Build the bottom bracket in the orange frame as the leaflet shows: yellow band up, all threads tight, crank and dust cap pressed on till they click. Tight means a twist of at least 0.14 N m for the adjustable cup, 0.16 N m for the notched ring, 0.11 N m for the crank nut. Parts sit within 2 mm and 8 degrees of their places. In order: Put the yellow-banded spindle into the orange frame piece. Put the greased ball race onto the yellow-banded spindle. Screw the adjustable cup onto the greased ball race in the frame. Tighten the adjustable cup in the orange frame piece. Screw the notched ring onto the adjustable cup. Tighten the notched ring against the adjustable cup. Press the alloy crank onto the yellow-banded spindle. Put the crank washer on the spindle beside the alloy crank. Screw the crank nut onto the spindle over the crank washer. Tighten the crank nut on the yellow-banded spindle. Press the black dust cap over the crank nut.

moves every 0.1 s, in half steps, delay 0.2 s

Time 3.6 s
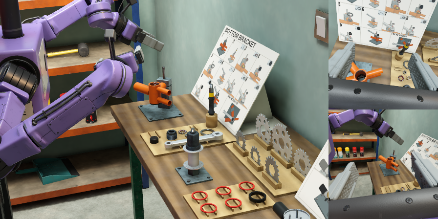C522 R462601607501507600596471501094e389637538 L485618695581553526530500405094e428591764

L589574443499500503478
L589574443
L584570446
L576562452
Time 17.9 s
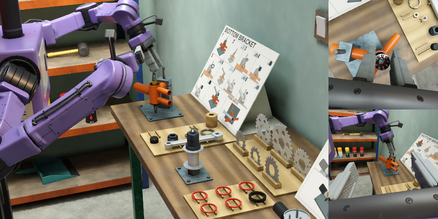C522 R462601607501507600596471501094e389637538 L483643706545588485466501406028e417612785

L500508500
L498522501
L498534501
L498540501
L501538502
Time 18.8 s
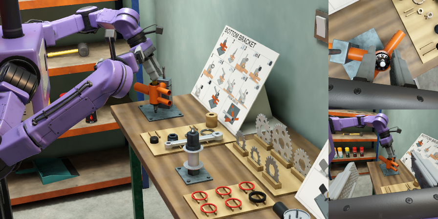C522 R462601607501507600596471501094e389637538 L483651706545588485466501406028e416615786

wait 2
L500506500
L500512500
L500516500
L500514500
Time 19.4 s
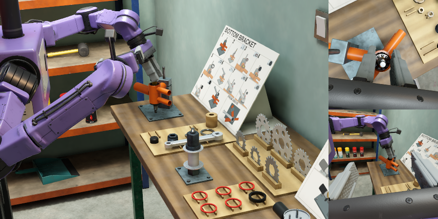C522 R462601607501507600596471501094e389637538 L483652706545588485466501406028e416616786

L500510500
L500506500500500500512
hold
hold
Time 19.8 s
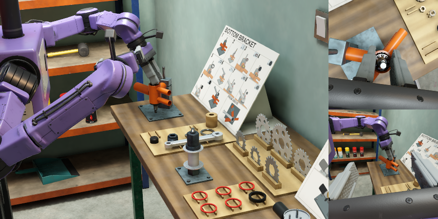C522 R462601607501507600596471501094e389637538 L483655706545588485466501406028e416617786

hold
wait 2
L498490501
L498478501
L500458500
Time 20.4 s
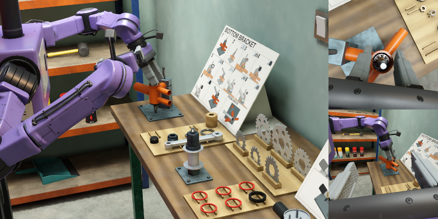C522 R462601607501507600596471501094e389637538 L483655706545588485466501406040e416617786

L500440500
L500430500
L500428500
L500440500
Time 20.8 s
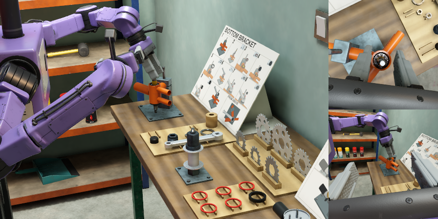C522 R462601607501507600596471501094e389637538 L483648706545588485467501406040e416614786

L500456500
L499476498
hold
hold
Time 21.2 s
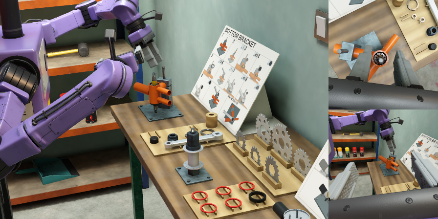C522 R462601607501507600596471501094e389637538 L483638706545588485466501406040e416609785

hold
B500500499
B501500490
B502500473
B503500454
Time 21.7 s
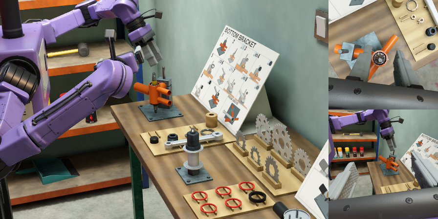C522 R461601607502507600596471500094e388637538 L483637705545588484466501406040e418608784

R498500494 L501500494 B504500443
B504500439
B504500444
B503500455
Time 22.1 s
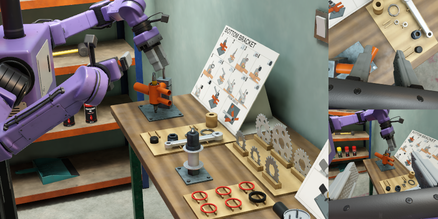C522 R452601591517507598595471485094e369637535 L490637685541588478451501413040e437608774

B502500473
R500500504 L500500504
R503500505
L500500504
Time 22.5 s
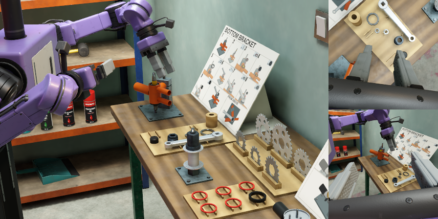C522 R446601583526507596593471477094e358637535 L492637673539588474444501417040e447608767

hold
hold
R499500498
hold
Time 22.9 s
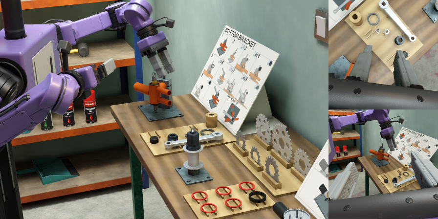C522 R446601584526507596593471477094e358637535 L492637674539588474444501417040e447608767

hold
L501508494502502503500
L500520486504506507500
L502542473509514513500
L503560460515520519500
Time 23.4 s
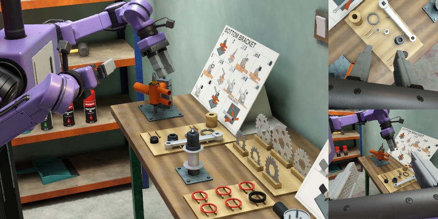C522 R446601584526507596593471477094e358637535 L492638674538589474443501418040e447608767

L505578449521524525500
L506590439524528527500
L506598435526530529500
L506598435527532528500
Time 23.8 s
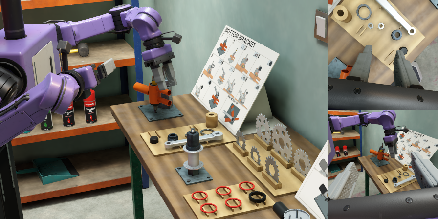C522 R446601584526507596593471477094e358637535 L492648667525595479434501425040e452609759

L506590442528530525500
L505578449525526520500
L505560463519520514500
L504540473513514509500
